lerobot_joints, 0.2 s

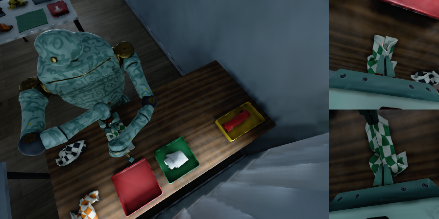R joints 112 10 -111 124 -128 87 91, 366 -9 110, 20 1 -98, 0 -100 0, 2. L joints 79 3 -68 72 128 -137 -62, 488 -10 109, -26 -1 -97, 1 -100 0, 2. Torso joints 256. Base. Camera 763 118 1005, -37 21 -91, 50 87 0
{"right_j1.pos": 111.7, "right_j2.pos": 10.0, "right_j3.pos": -110.9, "right_j4.pos": 123.8, "right_j5.pos": -128.4, "right_j6.pos": 86.8, "right_j7.pos": 90.7, "right_grip.pos": 2, "left_j1.pos": 79.4, "left_j2.pos": 3.1, "left_j3.pos": -68.4, "left_j4.pos": 72.1, "left_j5.pos": 128.5, "left_j6.pos": -137.3, "left_j7.pos": -61.9, "left_grip.pos": 2, "t1.pos": 255.8, "forward.pos": 0.0, "left.pos": 0.0, "turn_left.pos": 0.0}

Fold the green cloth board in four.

{"right_j1.pos": 111.9, "right_j2.pos": 9.9, "right_j3.pos": -110.7, "right_j4.pos": 123.8, "right_j5.pos": -128.2, "right_j6.pos": 86.9, "right_j7.pos": 90.6, "right_grip.pos": 27, "left_j1.pos": 79.5, "left_j2.pos": 3.1, "left_j3.pos": -68.4, "left_j4.pos": 72.1, "left_j5.pos": 128.4, "left_j6.pos": -137.3, "left_j7.pos": -61.9, "left_grip.pos": 4, "t1.pos": 255.8, "forward.pos": 0.1, "left.pos": -0.1, "turn_left.pos": 0.0}
